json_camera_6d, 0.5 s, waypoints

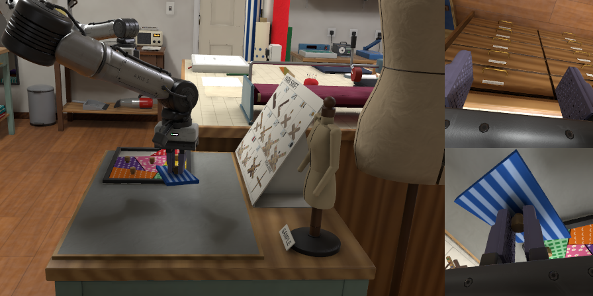R -109 44 1131, -4 95 30, -99 -6 8, 13. L -369 -287 1842, -4 95 30, -7 -31 95, 94. Base. Camera 482, 4 -95 -30
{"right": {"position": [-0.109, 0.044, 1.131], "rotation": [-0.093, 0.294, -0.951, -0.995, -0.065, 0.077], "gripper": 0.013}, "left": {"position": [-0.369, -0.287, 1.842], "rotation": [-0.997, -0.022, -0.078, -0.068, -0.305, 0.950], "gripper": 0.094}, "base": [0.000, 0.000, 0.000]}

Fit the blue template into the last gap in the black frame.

{"right": {"position": [-0.157, 0.011, 1.227], "rotation": [-0.689, 0.191, -0.700, -0.724, -0.241, 0.646], "gripper": 0.000}, "left": {"position": [-0.369, -0.287, 1.842], "rotation": [-0.997, -0.021, -0.078, -0.068, -0.305, 0.950], "gripper": 0.094}, "base": [0.000, 0.000, 0.000]}
